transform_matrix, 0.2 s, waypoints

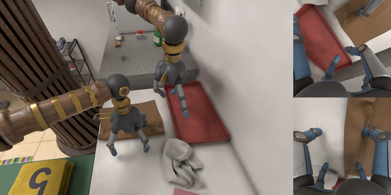R 642 -214 849, 6 -12 -99, 35 93 -10, 164, tips 0 -92 179, 91 0 179, 0 91 179, -92 0 179. L 761 -2 964, 0 0 -100, -76 -64 0, 26, tips 0 23 179, 146 0 158, 0 -23 179, -146 0 158. Base. Camera 834 -444 1419, -26 62 -74, 94 33 -5
right matrix: -0.936 0.348 0.060 0.642 0.339 0.932 -0.124 -0.214 -0.099 -0.096 -0.990 0.849; gripper: 0.164; thumb: 0.000 -0.092 0.179; index: 0.091 0.000 0.179; middle: 0.000 0.091 0.179; ring: -0.092 0.000 0.179
left matrix: 0.644 -0.765 0.002 0.761 -0.765 -0.644 0.001 -0.002 0.001 -0.002 -1.000 0.964; gripper: 0.026; thumb: 0.000 0.023 0.179; index: 0.146 0.000 0.158; middle: 0.000 -0.023 0.179; ring: -0.146 0.000 0.158
base: 0.000 0.000 0.000

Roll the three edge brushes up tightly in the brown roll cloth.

right matrix: -0.938 0.340 0.060 0.643 0.331 0.935 -0.129 -0.214 -0.100 -0.102 -0.990 0.857; thumb: 0.000 -0.092 0.178; index: 0.092 0.000 0.179; middle: 0.000 0.092 0.179
left matrix: 0.644 -0.765 0.002 0.761 -0.765 -0.644 0.001 -0.001 0.001 -0.002 -1.000 0.964; index: 0.147 0.000 0.158
